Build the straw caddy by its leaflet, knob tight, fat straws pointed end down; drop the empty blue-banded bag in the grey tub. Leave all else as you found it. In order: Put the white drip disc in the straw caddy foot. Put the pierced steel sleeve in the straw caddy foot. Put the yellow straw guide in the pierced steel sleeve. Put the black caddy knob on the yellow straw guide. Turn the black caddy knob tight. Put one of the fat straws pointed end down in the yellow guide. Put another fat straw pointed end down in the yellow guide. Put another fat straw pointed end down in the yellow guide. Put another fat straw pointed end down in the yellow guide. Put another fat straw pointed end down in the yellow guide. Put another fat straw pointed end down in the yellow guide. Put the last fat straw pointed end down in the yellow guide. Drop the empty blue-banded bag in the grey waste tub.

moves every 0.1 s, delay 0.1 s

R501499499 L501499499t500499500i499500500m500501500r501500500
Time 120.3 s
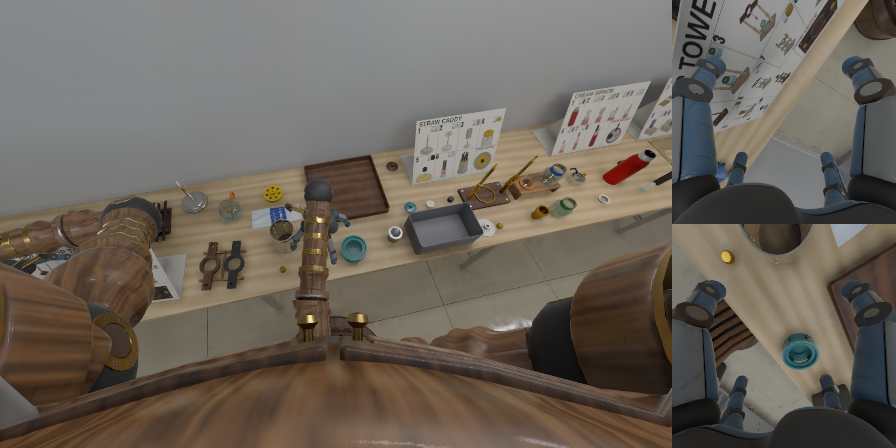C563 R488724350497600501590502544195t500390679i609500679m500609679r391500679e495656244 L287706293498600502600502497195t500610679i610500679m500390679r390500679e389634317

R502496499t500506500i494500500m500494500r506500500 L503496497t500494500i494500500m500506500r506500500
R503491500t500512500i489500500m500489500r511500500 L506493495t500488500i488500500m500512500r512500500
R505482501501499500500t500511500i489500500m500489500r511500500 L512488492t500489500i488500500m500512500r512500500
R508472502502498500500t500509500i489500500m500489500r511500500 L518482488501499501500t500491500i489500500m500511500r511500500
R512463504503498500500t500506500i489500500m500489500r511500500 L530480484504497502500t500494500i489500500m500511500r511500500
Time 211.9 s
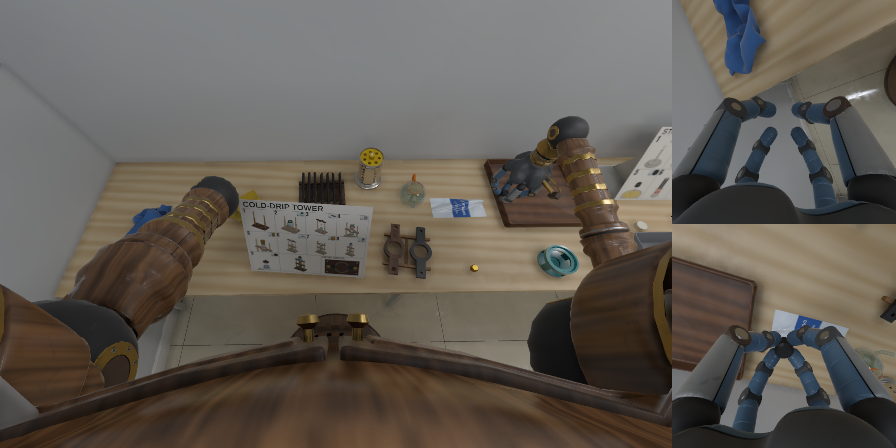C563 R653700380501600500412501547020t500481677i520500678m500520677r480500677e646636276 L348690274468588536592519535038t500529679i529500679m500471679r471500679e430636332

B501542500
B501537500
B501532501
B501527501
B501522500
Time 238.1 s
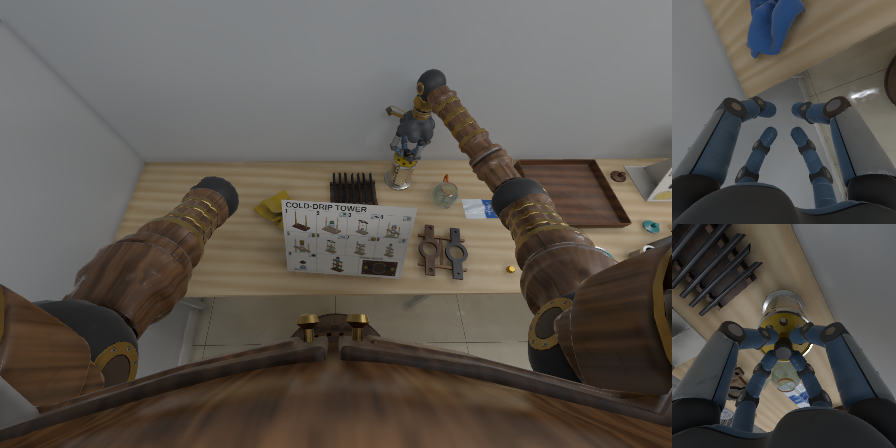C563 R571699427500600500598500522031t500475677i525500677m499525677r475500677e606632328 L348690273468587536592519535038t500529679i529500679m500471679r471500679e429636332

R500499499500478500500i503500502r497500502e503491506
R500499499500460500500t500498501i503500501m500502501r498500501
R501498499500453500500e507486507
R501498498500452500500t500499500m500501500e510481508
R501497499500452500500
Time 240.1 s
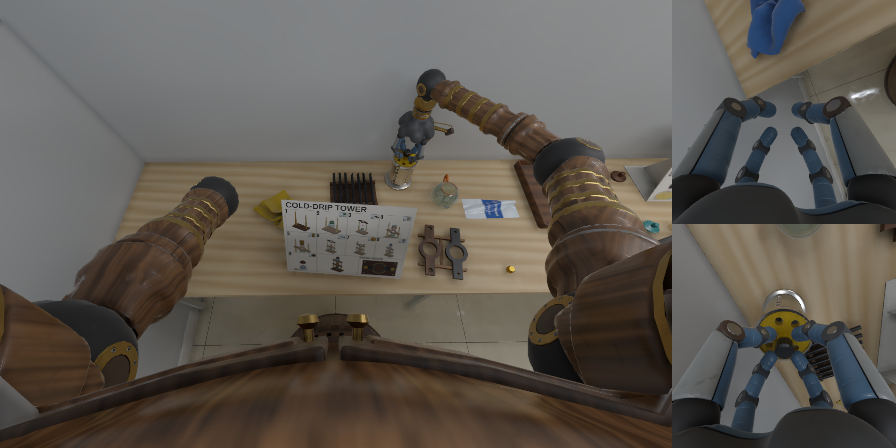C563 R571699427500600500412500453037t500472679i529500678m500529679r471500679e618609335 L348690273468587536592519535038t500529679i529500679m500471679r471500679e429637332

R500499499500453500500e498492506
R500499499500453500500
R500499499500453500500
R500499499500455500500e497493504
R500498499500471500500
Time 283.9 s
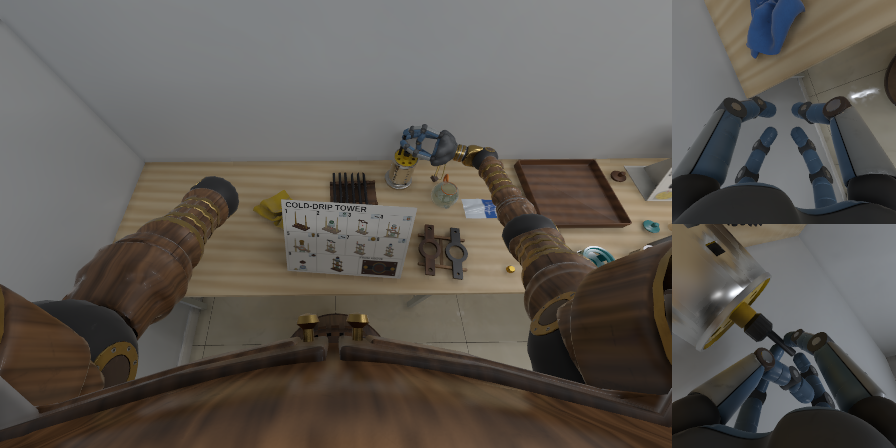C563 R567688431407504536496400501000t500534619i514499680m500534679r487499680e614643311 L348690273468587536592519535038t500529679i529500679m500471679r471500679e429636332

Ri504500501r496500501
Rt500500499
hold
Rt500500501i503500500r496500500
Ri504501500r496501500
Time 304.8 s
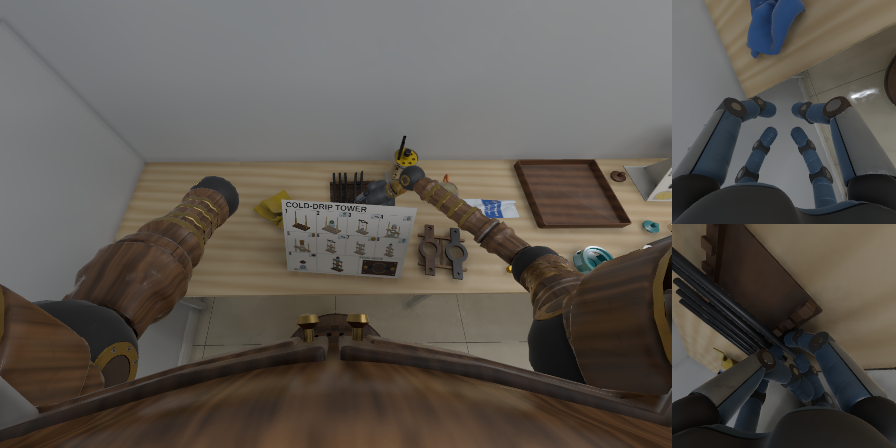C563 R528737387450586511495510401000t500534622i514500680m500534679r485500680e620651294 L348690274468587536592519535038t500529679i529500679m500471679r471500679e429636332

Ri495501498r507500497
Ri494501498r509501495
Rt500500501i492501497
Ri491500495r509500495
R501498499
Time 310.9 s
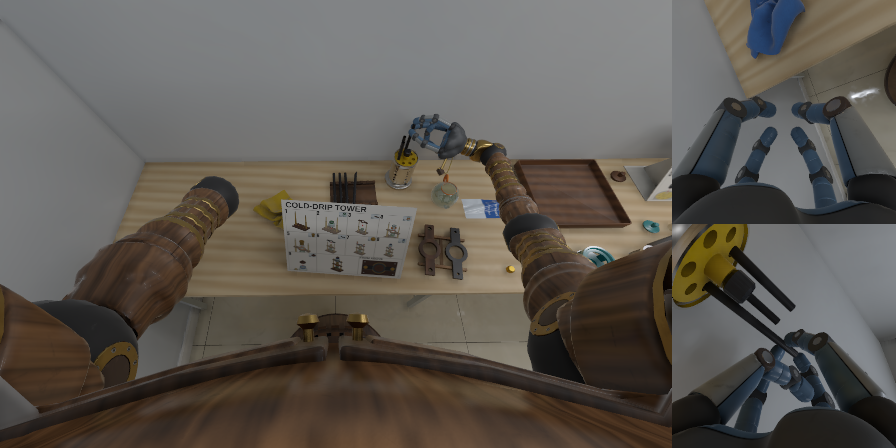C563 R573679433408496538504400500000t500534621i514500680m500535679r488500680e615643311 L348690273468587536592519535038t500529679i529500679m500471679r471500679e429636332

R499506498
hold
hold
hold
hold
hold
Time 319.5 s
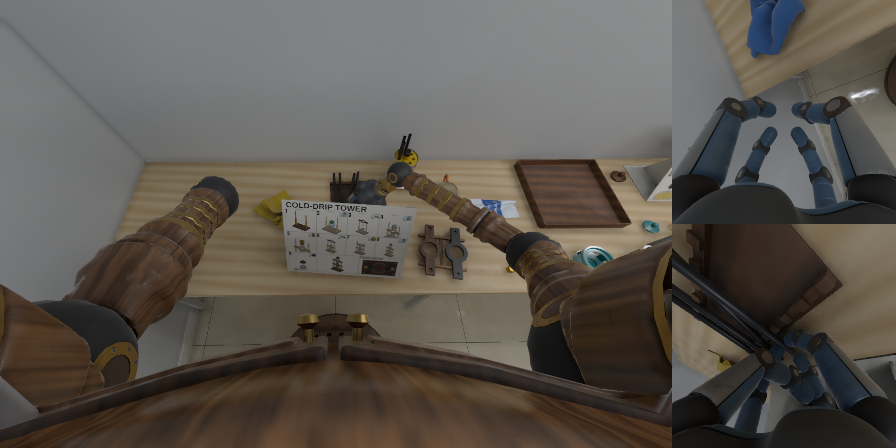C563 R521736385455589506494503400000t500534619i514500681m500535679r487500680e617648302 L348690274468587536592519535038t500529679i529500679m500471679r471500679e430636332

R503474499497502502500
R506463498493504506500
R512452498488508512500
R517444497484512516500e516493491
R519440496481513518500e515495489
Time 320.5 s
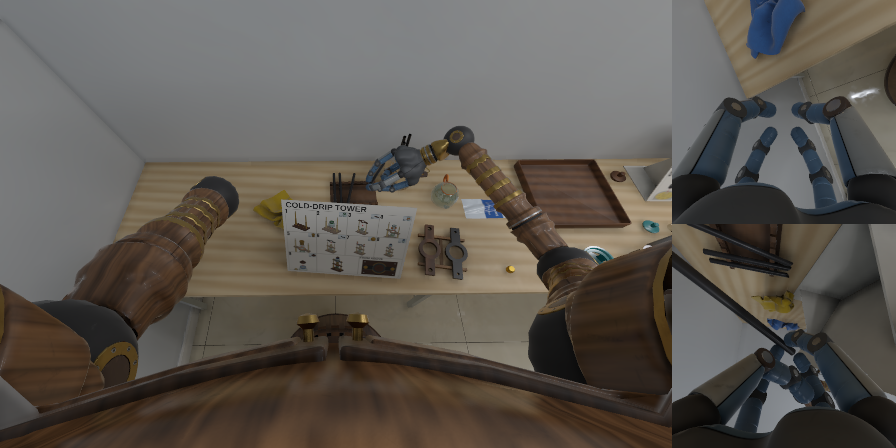C563 R534683382418557493471448420000t500534619i514499681m500535679r487500680e630645291 L348690274468587536592519535038t500529679i529500679m500471679r471500679e429636332

R530451510480515521500e502504490
R535458516480515521500e500504492
R540465522480516520500e499502496
R542471528481516519500e499501499
R544476533481516519500e499500503
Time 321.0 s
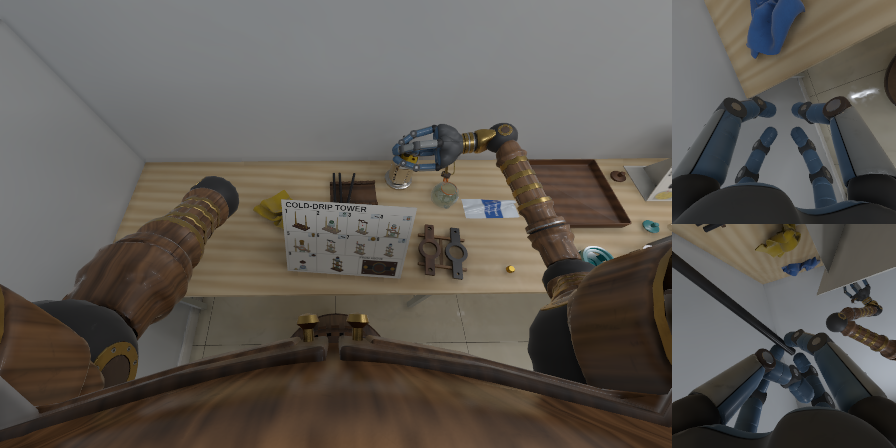C563 R552659392403523505478414455000t500534619i514499681m500535679r487499680e632647285 L348690274468587536592519535038t500529679i529500679m500471679r471500679e429636332

R545479535482516519500e498499506
R545483537484515518500e497497511
R543487538485513517500e497495516
R537491535488511515500e496494518
R529494529491509512500e495494518
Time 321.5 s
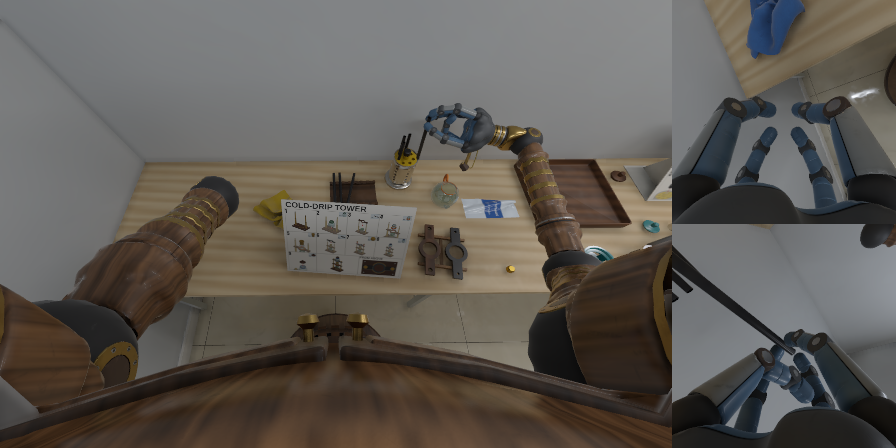C563 R577648413404495527501401488000t500534619i514499681m500535679r487499680e632644289 L348690274468587536592519535038t500529679i529500679m500471679r471500679e429636332

R518497520494506508500e496495514
R510498512497504505500
R505499505
hold
R499499499500501500500
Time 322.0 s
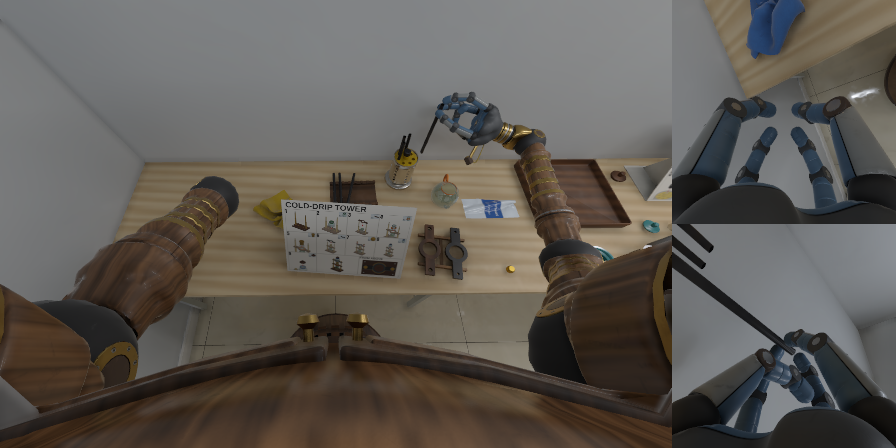C563 R585647422407487535512401495000t500534619i514499681m500535679r487499680e630642295 L348690273468587536592519535038t500529679i529500679m500471679r471500679e429636332

hold
hold
R493499498
R486498497
R475498497
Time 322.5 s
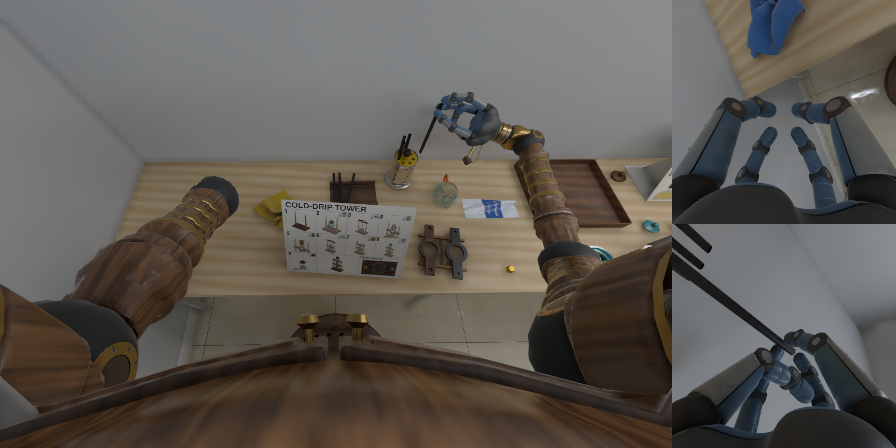C563 R583647421407487536512401495000t500534619i514499681m500535679r487499680e630643294 L348690273468587536592519535038t500529679i529500679m500471679r471500679e429636332

R468499496500500499500e493508496
R470504496e494506498
R479511497501500499500
R489518498
R497522498
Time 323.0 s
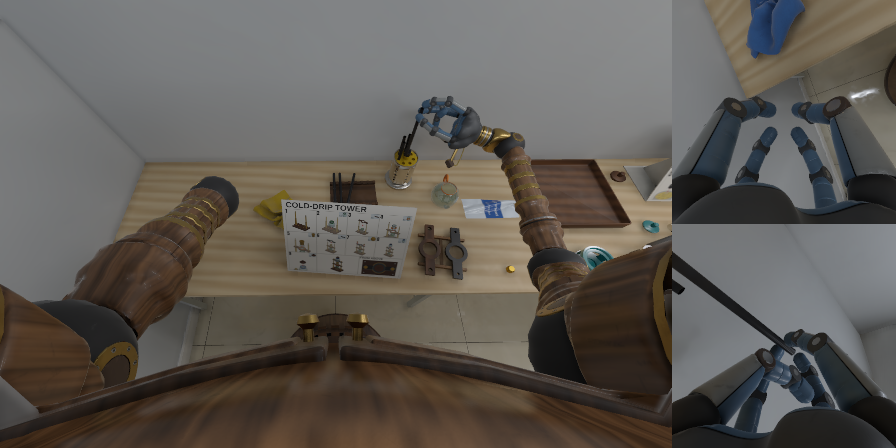C563 R570651421407488535510401494000t500534619i514499681m500535679r487499680e626648292 L348690274468587536592519535038t500529679i529500679m500471679r471500679e429636332

R499519498
R499513499
R500506499
hold
R499499498
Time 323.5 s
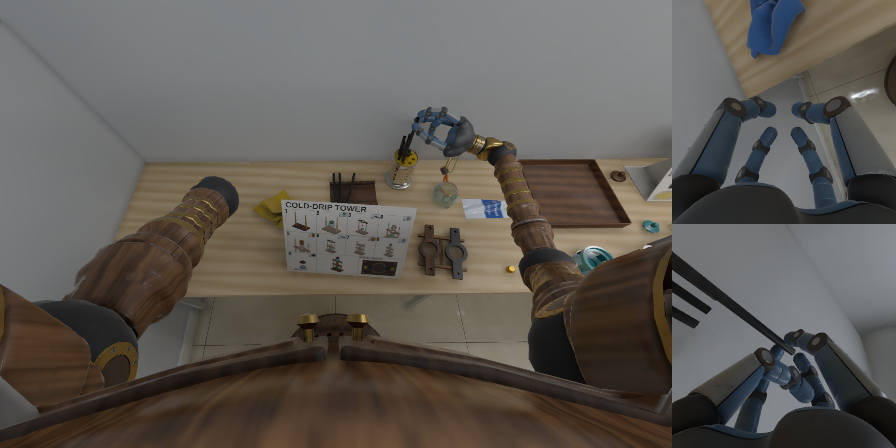C563 R569659420407488535510401494000t500534619i514499681m500535679r487499680e623650293 L348690273468587536592519535038t500529679i529500679m500471679r471500679e429636332

hold
hold
R500499499
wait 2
R501501499
R502504499
R501506498
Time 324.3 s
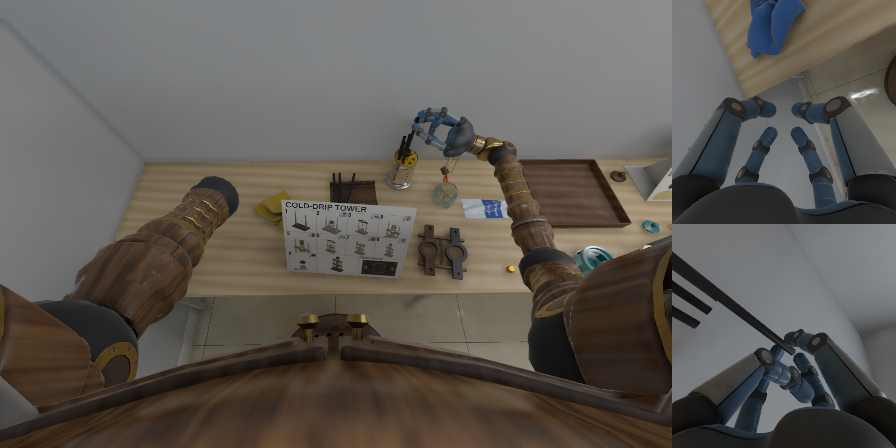C563 R570659420407488535510401494000t500534619i514499681m500535679r487499680e623650293 L348690274468587536592519535038t500529679i529500679m500471679r471500679e429636332

R500507498e500498503
R499508497
R500511497
R500516497
R499522497
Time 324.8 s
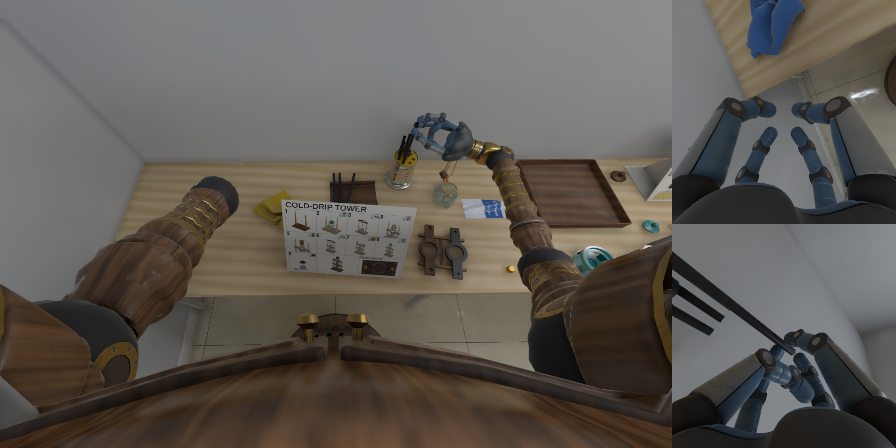C563 R570664420407488536510401494000t500534619i514499681m500535679r487499680e622650293 L348690274468587536592519535038t500529679i529500679m500471679r471500679e429636332

R498529498
R499532499e492497513
R499532499500500499500
R500531499
R499524498
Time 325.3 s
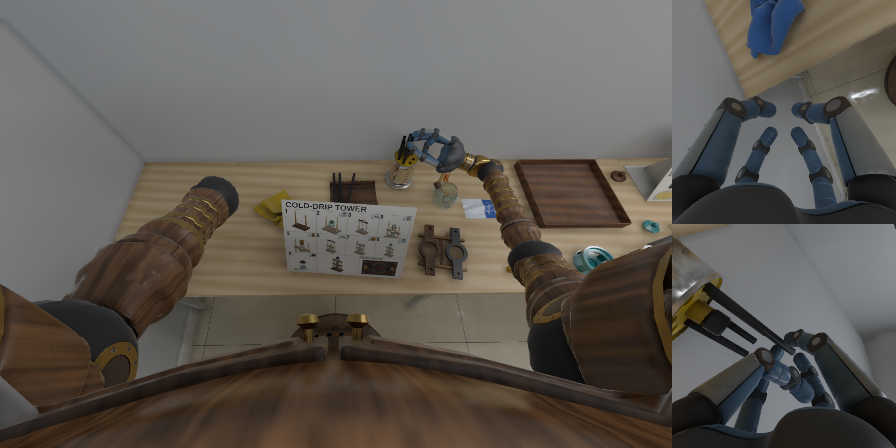C563 R570680419407488535510401494000t500534619i514499681m500535679r487499680e617650299 L348690274468587536592519535038t500529679i529500679m500471679r471500679e429636332

R499515499
R499506499
hold
hold
hold
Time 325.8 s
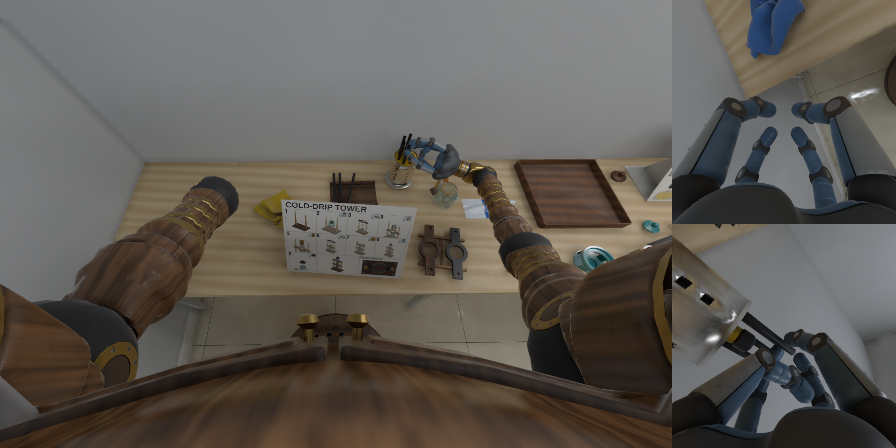C563 R570688419407489535510401494000t500534619i514499681m500535679r487499680e614650303 L348690273468587536592519535038t500529679i529500679m500471679r471500679e429636332

hold
Rt500500503i504500501r496500501
hold
hold
Rt500500498i503500501r496500501
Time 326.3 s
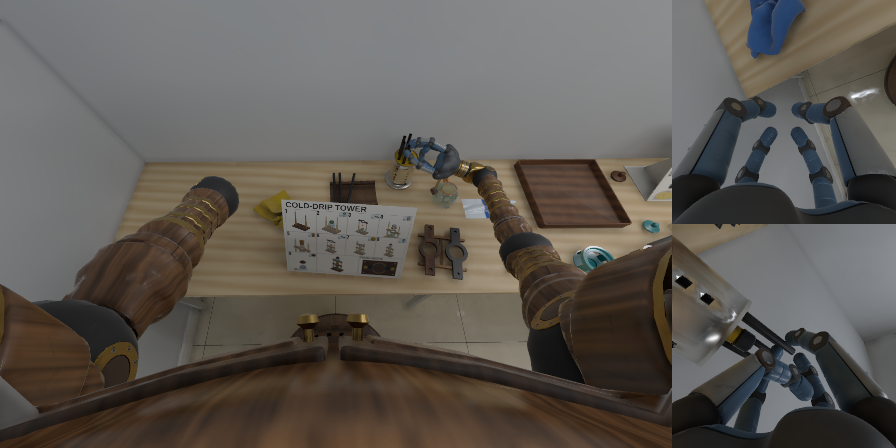C563 R570688419407489535510401494000t500534622i517499681m500535679r485499681e614650303 L348690273468587536592519535038t500529679i529500679m500471679r471500679e429636332

Ri504500501r496500501
Rr496500501
Ri504500500r496500500
Ri504500500r496500500
Rt500500501
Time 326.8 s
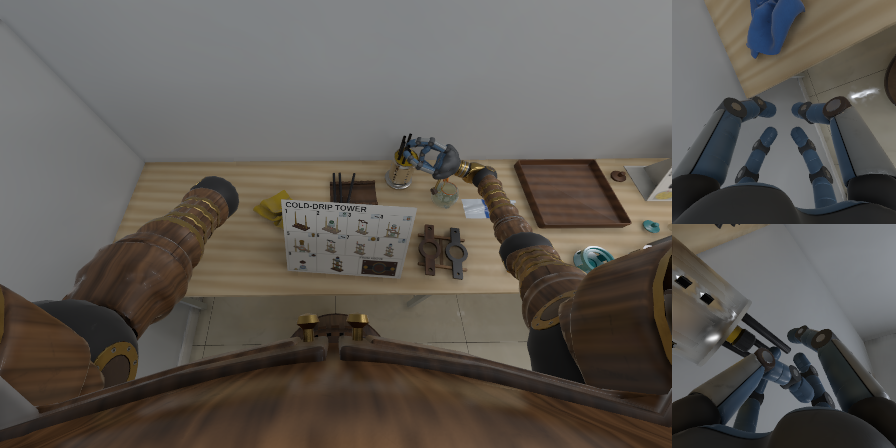C563 R570688419407489535510401494000t500534620i522499682m500535679r479499681e614650303 L348690273468587536592519535038t500529679i529500679m500471679r471500679e429636332

Rt500500502i500501499r499500499
Rr501501499
Ri498500498r502501498
R500498499t500500498i498500498r502500498
R502493498
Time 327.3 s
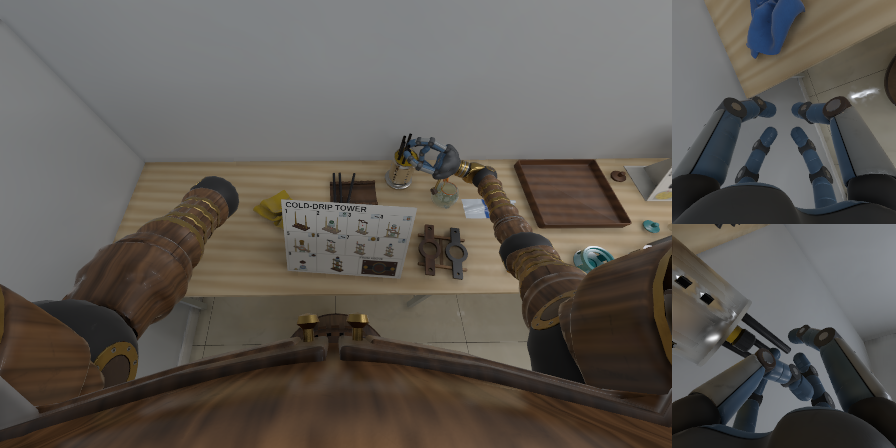C563 R570688419407489535510401494000t500534622i522500681m500535679r479500680e614650303 L348690273468587536592519535038t500529679i529500679m500471679r471500679e429636332

R505487497t500500498i498500499
R510477494i499500499e513499488
R515469492499501500500t500500501e517499483
R515466491498500500500e517498482
R509468492496500498500t500500502e516498483
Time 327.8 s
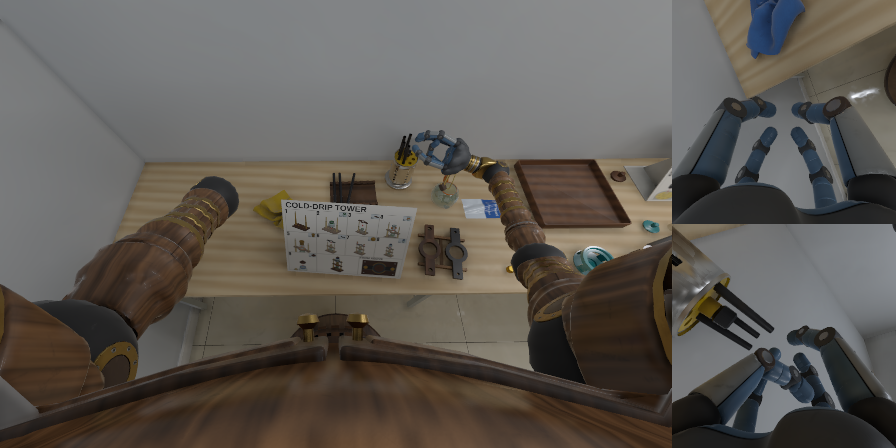C563 R576677417407490536509401496000t500534620i520500679m500535679r480500679e619651296 L348690273468587536592519535038t500529679i529500679m500471679r471500679e429637332

R490478495490500496500e514499484
R471488498484500494500e512497488
R454494500479499491500t500500498e514491495
R445496501474500488500e519481507
R440498502472500487500e521470520
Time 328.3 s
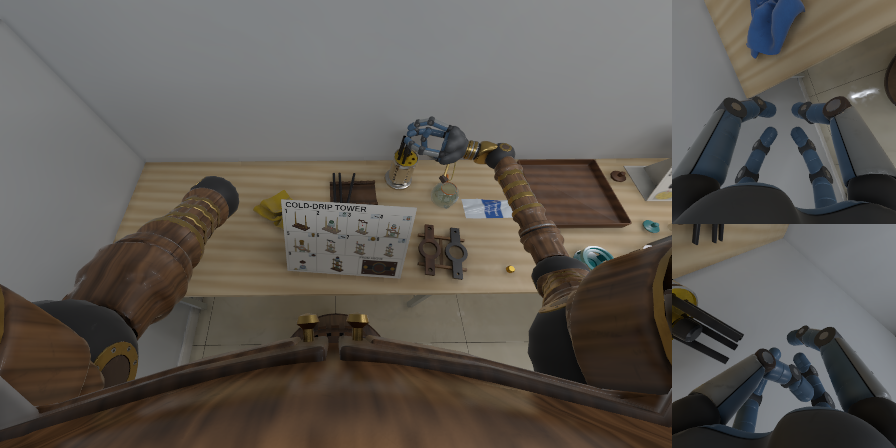C563 R562670417407512535497403525000t500534620i520500679m500535679r480500679e628649287 L348690274468587536592519535038t500529679i529500679m500471679r471500679e429636332

R440498502472500488500e519460535
R443501502472502488500t500500501e514453546
R447505503473503487500e506449553
R455512504473506486500t500500502
R463518505474509485500
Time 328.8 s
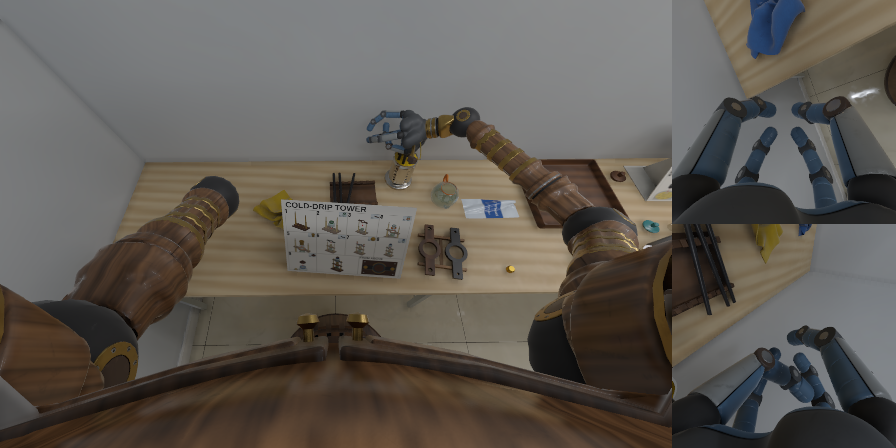C563 R531673418416549522479433571000t500534620i520500679m500535679r480500679e637627306 L348690274468587536592519535038t500529679i529500679m500471679r471500679e429636332

R473526505476512485500
R483533505478514484500t500500498e475461546
R493540506480517483500e472465541
R501544507482519483500e468473536
R506547507484520483500e463481533
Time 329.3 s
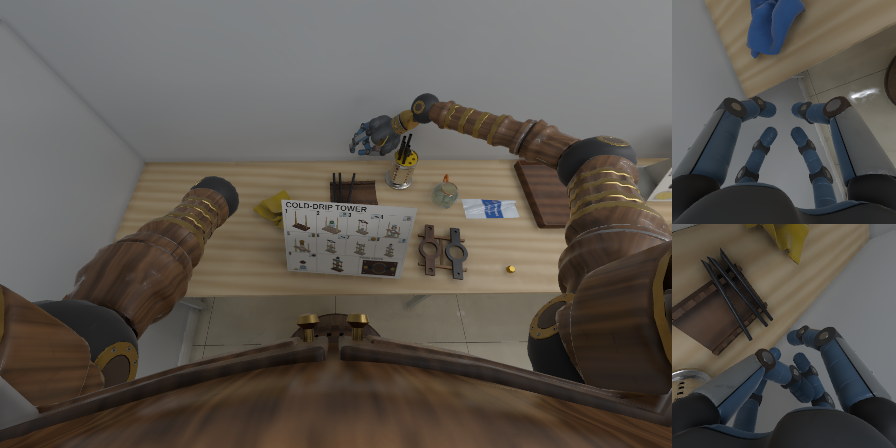C563 R522693421439579513489476596000t500534619i520500679m500535679r480500679e627604331 L348690273468587536592519535038t500529679i529500679m500471679r471500679e429636332

R508547507485519483500t500500501e457489530
R507541505487517485500
R505532504490514487500t500500502
R504522502493509490500t500500502
R503513500496505494500
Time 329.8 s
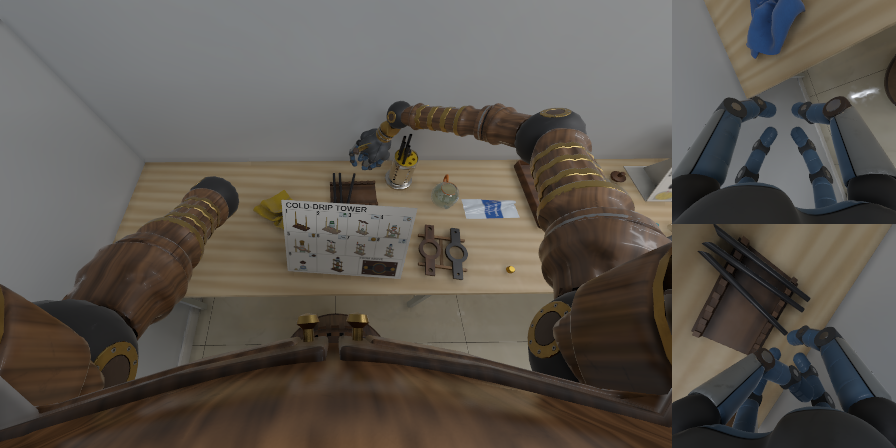C563 R527717424466594505517501599000t500534621i520500679m500535679r480500679e607600345 L348690273468588536592519535038t500529679i529500679m500471679r471500679e430636332

R502505500499503497500t500500498
R500500499500501499500t500500498
hold
hold
hold
R499505499t500500501
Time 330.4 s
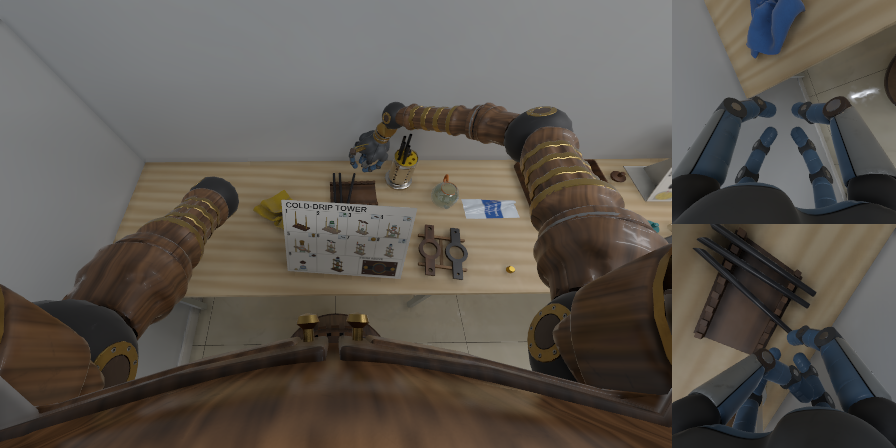C563 R527719425469595504520502598000t500534620i520500679m500535679r480500679e602601347 L348690273468587536592519535038t500529679i529500679m500471679r471500679e429636332

R497512499t500500502
R493523499e480517501
R490530500500499500500e473522500
R491528500t500500498e474523499
R493522499e480518497
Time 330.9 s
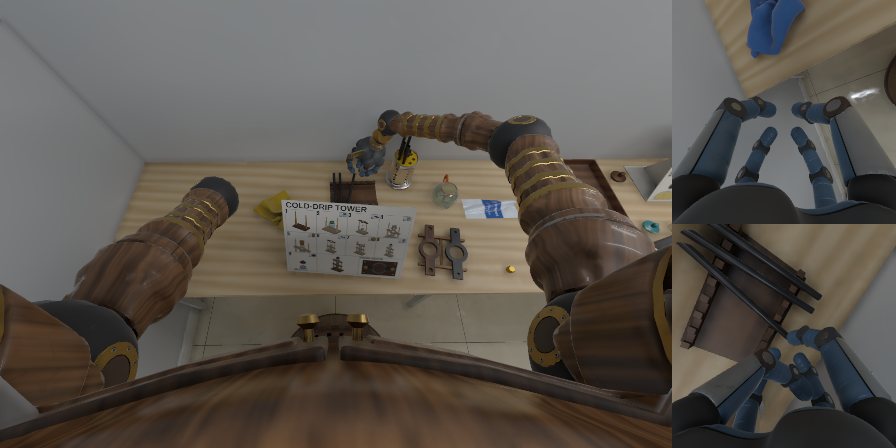C563 R524729425469595503519503598000t500534622i520500679m500535679r480500679e595607347 L348690273468587536592519535038t500529679i529500679m500471679r471500679e429636332

R496514499
R498509499
R499504499
Rt500500501
Rt500500502r500500501
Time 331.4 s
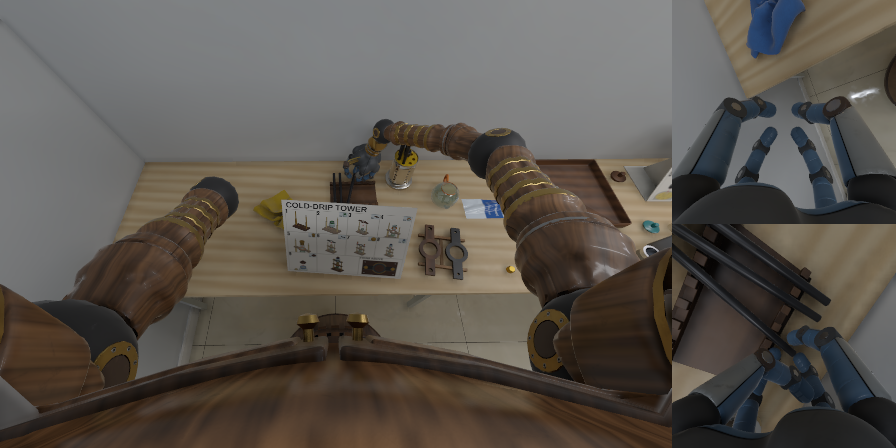C563 R522737425469595503519503598000t500534620i520500679m500535679r480500679e588613346 L348690273468587536592519535038t500529679i529500679m500471679r471500679e429636332

hold
hold
Rt500500498
Ri496500500r498500500
Rr504499500
Ri496500500
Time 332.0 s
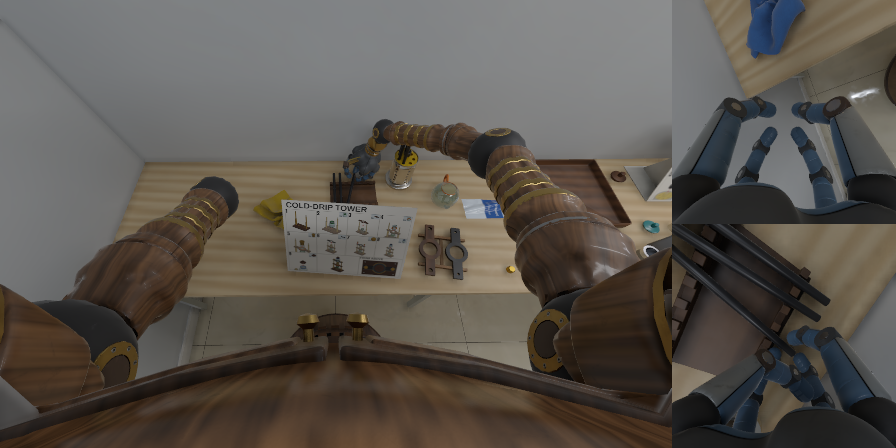C563 R522737425469595504519502598000t500534620i519500679m500535679r480500679e589613346 L348690273468587536592519535038t500529679i529500679m500471679r471500679e429636332

Rt500500501i496500500
Ri496500500r504500500
Rt500500502i496500500r504500500
Ri496500500r504501500
Ri496500499r505501499
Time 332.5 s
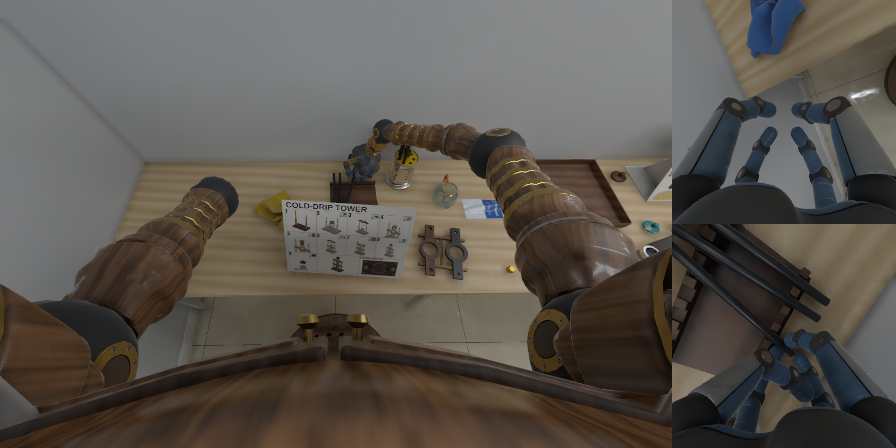C563 R522737425469595504519502598000t500534621i514500680m500535679r485499680e589613346 L348690273468587536592519535038t500529679i529500679m500471679r471500679e429636332

Rt500500498i495500499r506501498
Ri493500497r507501497
Ri491500496
hold
Rt500500501i491499495
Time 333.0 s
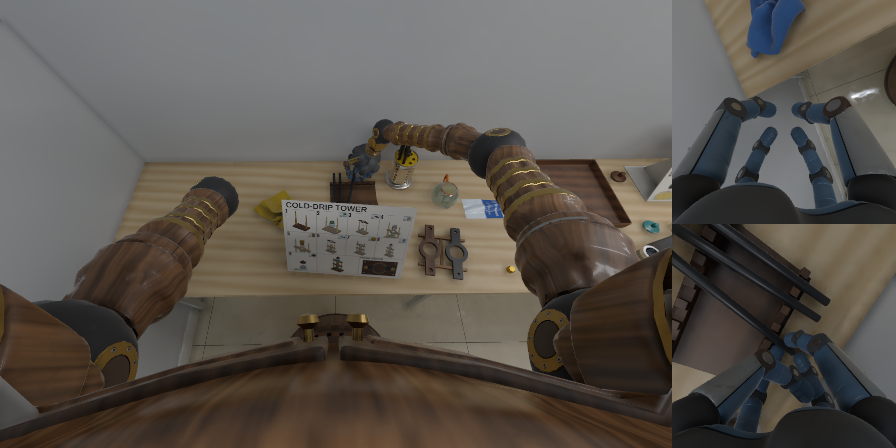C563 R522737425469595504519502598000t500534619i514500681m500535679r486500681e589613346 L348690273468587536592519535038t500529679i529500679m500471679r471500679e429636332

hold
hold
R501499499
hold
hold
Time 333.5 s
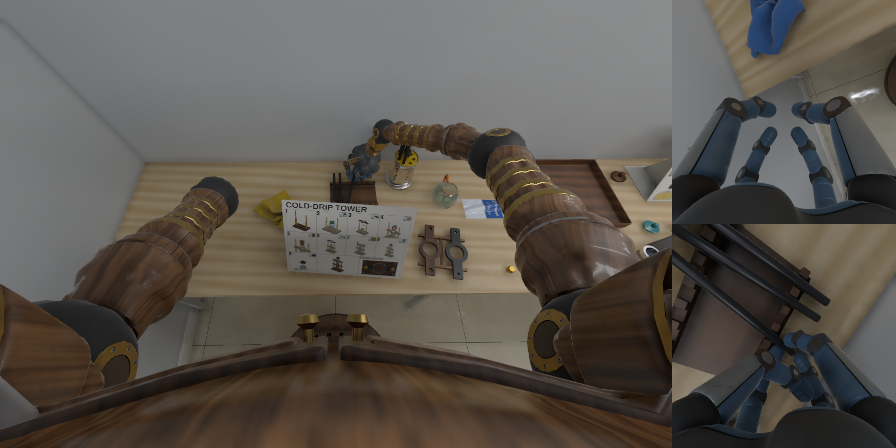C563 R522737425469595504519502598000t500534620i513500680m500535679r486500681e589613346 L348690273468587536592519535038t500529679i529500679m500471679r471500679e429636332

R501493499
R502485498501500500500
R503474497504499501500
R505465495507497502500e532474500
R509459493511494503500e541468496
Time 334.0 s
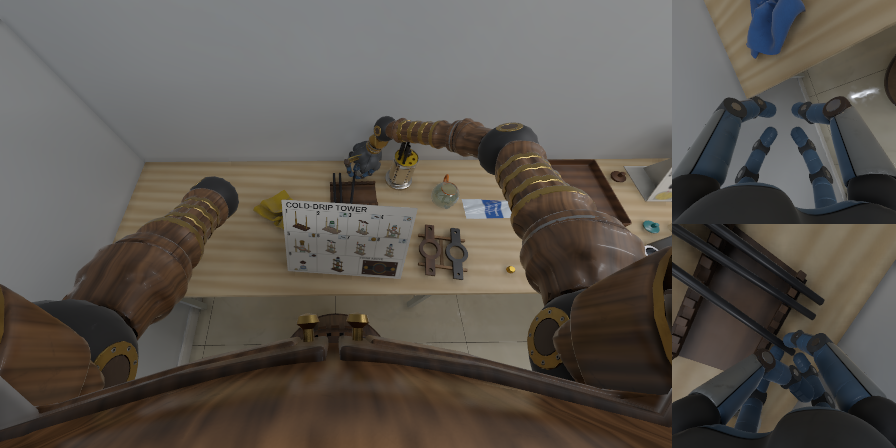C563 R523731425469595506519500598000t500534620i513500680m500535679r486501681e595609346 L348690273468588536592519535038t500529679i529500679m500471679r471500679e430636331

R512459490515493504500e547469490
R513457488517492506500e549471484
R515450487520490507500
R519445486523489507500
R523445485525488507500
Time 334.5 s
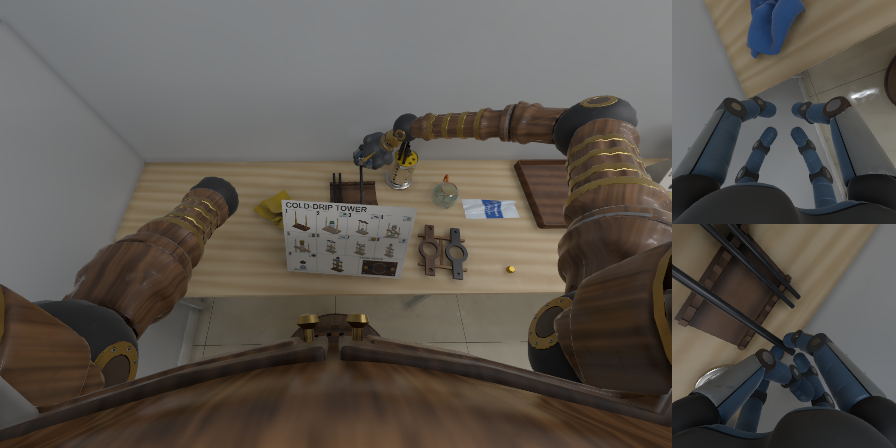C563 R528706421459587529506471595000t500534620i513499680m500535679r486501681e622589340 L348690273468587536592519535038t500529679i529500679m500471679r471500679e429637332

R527446487526487508500
R533450488526487509500
R538454491526487509500
R541460494526486509500
R544463496526486509500e517462483
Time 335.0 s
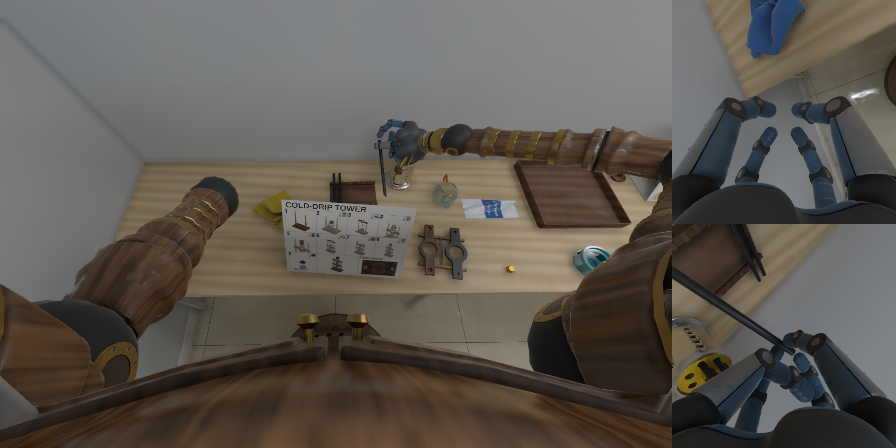C563 R544676416439559554493429570000t500534620i513499680m500535679r486501681e651584314 L348690274468587536592519535038t500529679i529500679m500471679r471500679e429636332

R548463498526487509500e513475484
R550464497526486509500e509489487
R550465498527486509500e505501491
R549468500526487508500e503514493
R542475508521489506500e499526498
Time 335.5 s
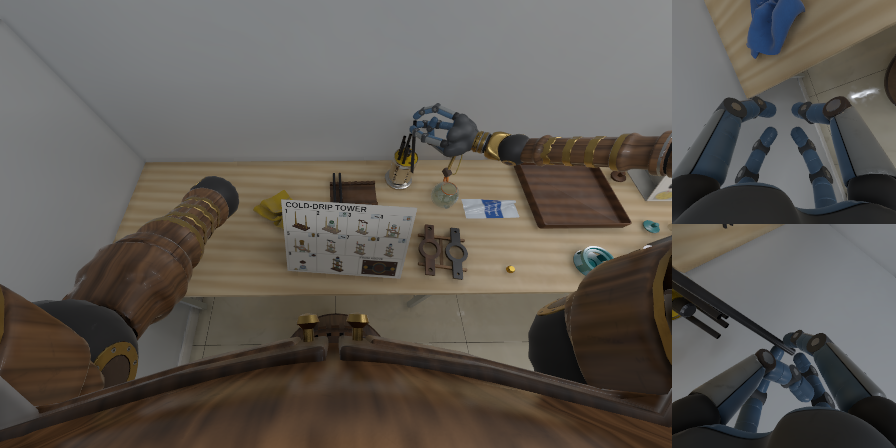C563 R569655414418520554494404526000t500534620i513499680m500535679r486501681e659572304 L348690274468587536592519535038t500529679i529500679m500471679r471500679e429636332

R533485515515491504500e492528509
R520493515509494503500
R510497512505497502500
hold
R500498501
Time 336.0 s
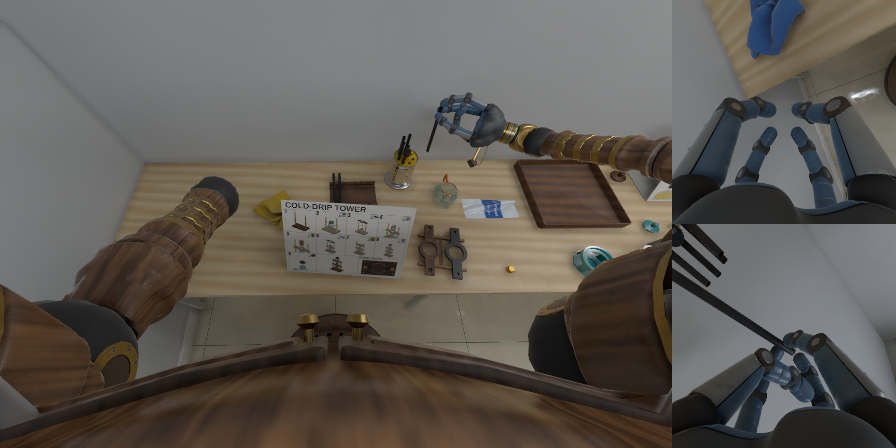C563 R584647419410502544498400501000t500534620i513499680m500535679r486501681e656581306 L348690273468587536592519535038t500529679i529500679m500471679r471500679e429636332

hold
hold
hold
hold
hold
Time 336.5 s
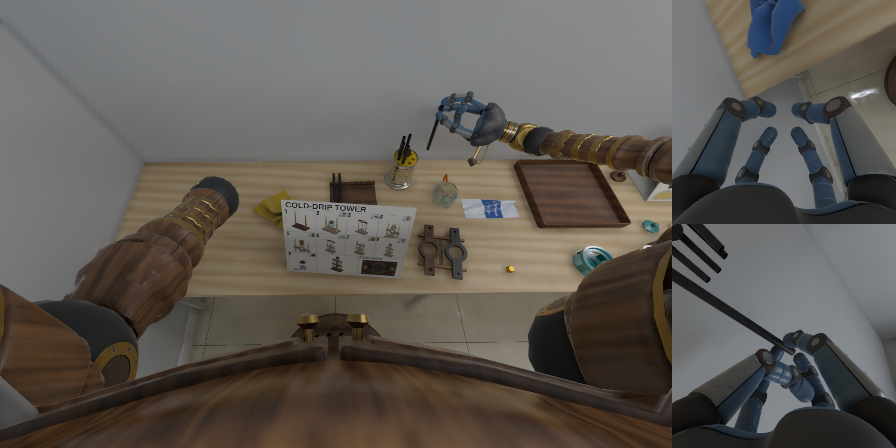C563 R585647420410501544499400500000t500534620i513499680m500535679r486501681e656582306 L348690273468587536592519535038t500529679i529500679m500471679r471500679e429636332

hold
hold
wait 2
R498499498
hold
hold
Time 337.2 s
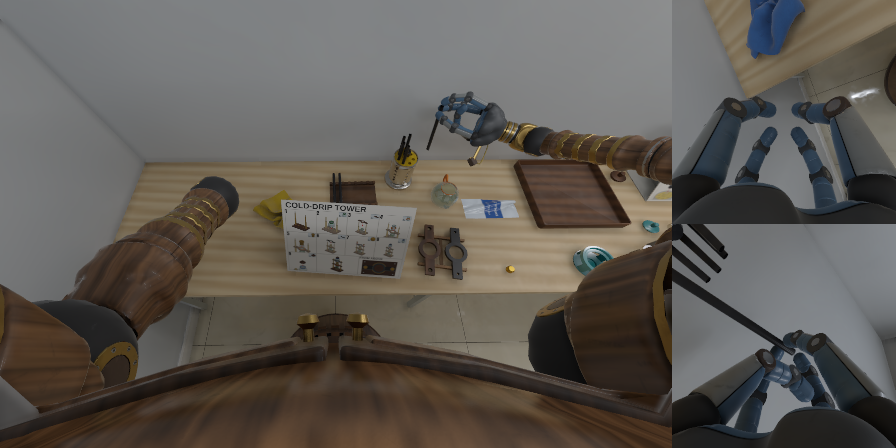C563 R585647420410501544499400500000t500534620i513499680m500535679r486501681e656582306 L348690273468587536592519535038t500529679i529500679m500471679r471500679e429636332

R498499500
R496500503499500500500
R493503507498500502500
R488507515498500505500
R484511521497500506500
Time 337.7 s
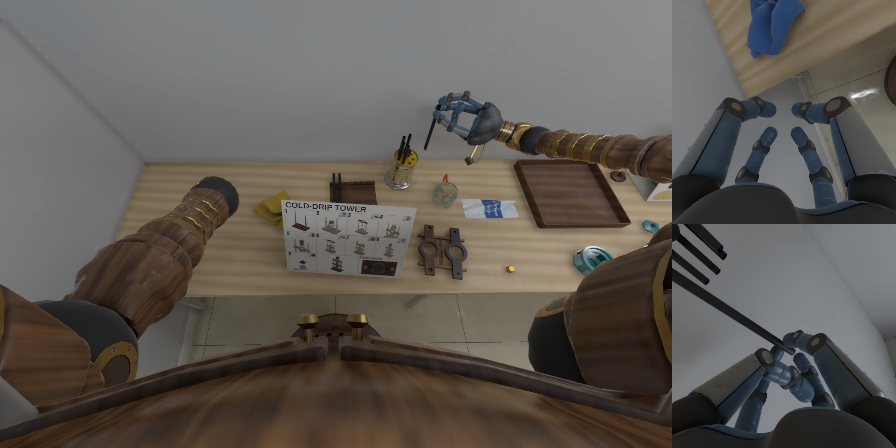C563 R583648423410500544501400502000t500534620i513499680m500535679r486501681e655583308 L348690274468587536592519535038t500529679i529500679m500471679r471500679e429636332

R486516517497500505500
R490519511498501503500
R495516504499501502500
R498511499
R500505498
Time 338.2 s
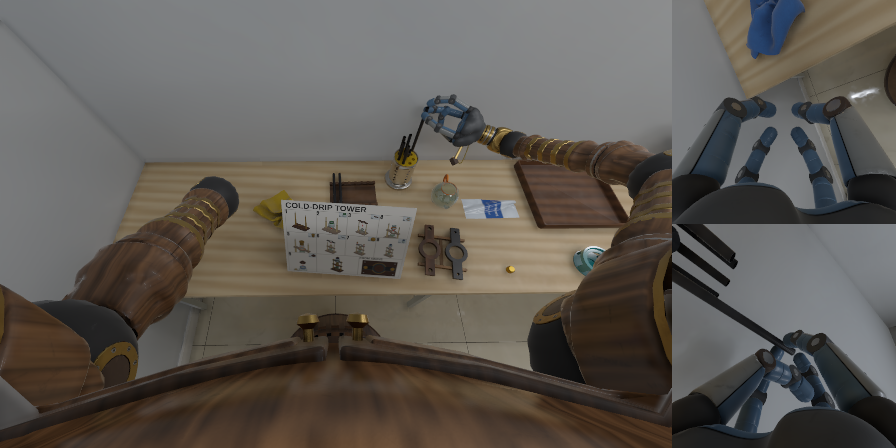C563 R578657429410495544509401506000t500534620i513499680m500535679r486501681e646596316 L348690273468587536592519535038t500529679i529500679m500471679r471500679e429636332

hold
hold
R498499499
hold
hold
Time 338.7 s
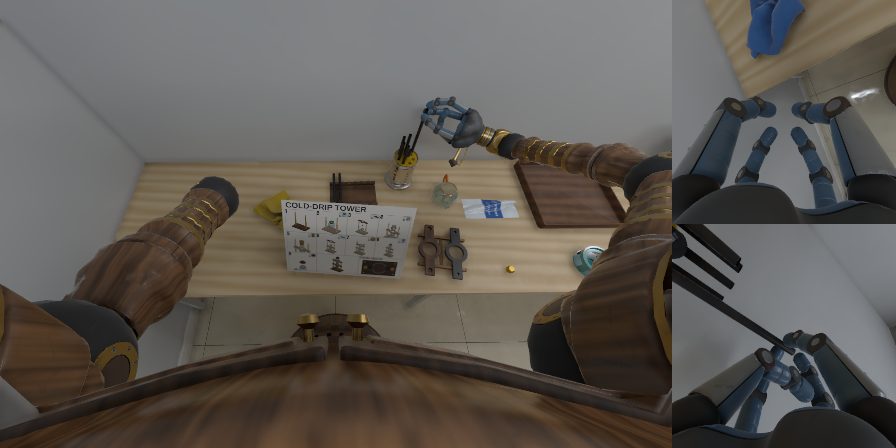C563 R578658430410495544508401506000t500534620i513499680m500535679r486501681e646597316 L348690273468587536592519535038t500529679i529500679m500471679r471500679e429636332

hold
hold
R499502499
R499505499
R499507499
R500507499
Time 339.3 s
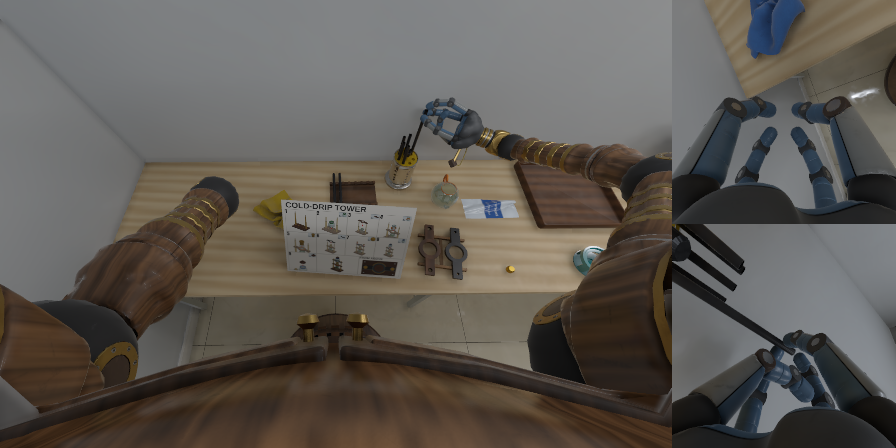C563 R578660430410495544508401506000t500534620i513499680m500535679r486501681e645598316 L348690273468587536592519535038t500529679i529500679m500471679r471500679e429636332

R500508500
R501510500
R501517500
R500523499
R499528499e482532503
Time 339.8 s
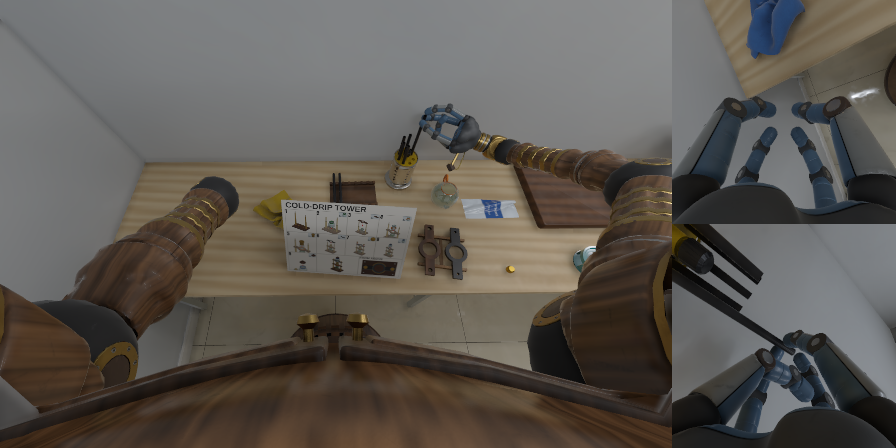C563 R579667430410495544508401506000t500534620i513499680m500535679r486501681e641604318 L348690273468587536592519535038t500529679i529500679m500471679r471500679e429636332

R499531499e478536502
R499533498500501500500e473533506
R499530498e470528511
R499523499
R499514499
